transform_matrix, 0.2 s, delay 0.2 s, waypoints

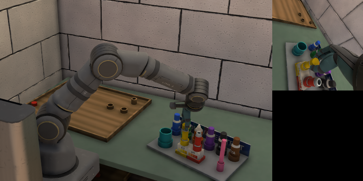R 395 -336 994, -3 0 -100, 93 37 -3, 20, tips 13 20 105, 20 54 105, 5 52 104. Base. Camera -744 -634 1692, 82 36 -44, 41 -91 2
matrix: -0.373 0.927 -0.031 0.395 0.928 0.373 0.000 -0.336 0.012 -0.028 -1.000 0.994; gripper: 0.020; thumb: 0.013 0.020 0.105; index: 0.020 0.054 0.105; middle: 0.005 0.052 0.104
base: 0.000 0.000 0.000

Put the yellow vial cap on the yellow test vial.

matrix: -0.348 0.937 -0.030 0.395 0.937 0.349 0.001 -0.336 0.011 -0.028 -1.000 0.993; gripper: 0.006; thumb: 0.013 0.021 0.105; index: 0.020 0.054 0.106; middle: 0.005 0.052 0.105
